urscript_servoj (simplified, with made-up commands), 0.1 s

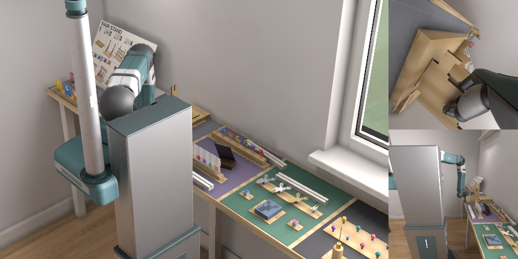R joints 50 85 99 -88 -90, 413 -467 925, 6 -99 -9, 100 6 -7, 1, tips 16 37 124, 21 54 125, 4 53 126. Torso joints 850. Base. Camera -1258 880 2245, 63 -56 -54, -67 -74 -1
servoj([0.8657, 1.4884, 1.7236, -1.5278, -1.5794])
rq_move(252)
set_thumb([0.016, 0.037, 0.124])
set_index([0.021, 0.054, 0.125])
set_middle([0.004, 0.053, 0.126])
set_torso([0.850])
set_base([0.000, 0.000, 0.0000])

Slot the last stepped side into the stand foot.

servoj([0.8662, 1.5044, 1.7079, -1.5354, -1.5699])
rq_move(255)
set_thumb([0.017, 0.049, 0.120])
set_index([0.020, 0.047, 0.123])
set_middle([0.004, 0.048, 0.123])
set_base([0.000, 0.000, 0.0001])
